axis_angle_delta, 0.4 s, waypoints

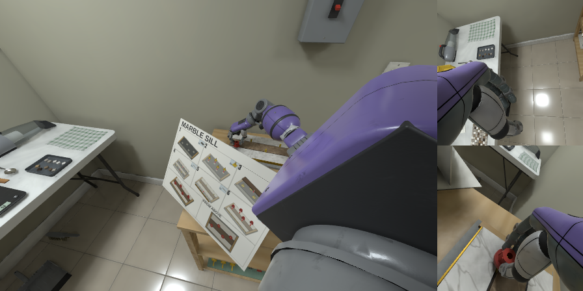R 440 -566 54, -1 0 -100, 89 46 -1, 19, tips 14 30 124, 24 63 125, 6 63 125, -10 40 66. L 559 293 503, -37 21 -91, -79 44 42, 30, tips 15 -24 125, 23 -69 125, 6 -69 125, -10 -40 66. Base. Head -49 41. Camera 122 -63 548, 50 -56 -66, -75 -66 0

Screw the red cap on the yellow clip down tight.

right position: -0.1 0.0 -0.1; rotation: -0.01 0.00 -1.00 48.2; gripper: 0.2; thumb: 0.2 1.5 -0.4; index: -0.1 -0.9 -0.2; middle: 0.0 -0.7 -0.2; ring: 0.0 0.0 -0.5
left position: 0.0 0.0 0.0; gripper: 3.0; thumb: 0.0 0.0 0.0; middle: 0.0 0.0 0.1; ring: 0.0 0.0 0.0
base: 0.0 0.0 0.0
head: 0.2 0.0
